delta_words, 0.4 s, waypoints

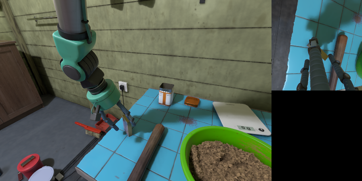R -65 380 421, 34 92 19, 81 -39 44, 75. Camera 451, -2 48 87, 100 5 0

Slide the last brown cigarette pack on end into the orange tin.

R right 13 up 13 away 7 tipnear 11 tipleft 20
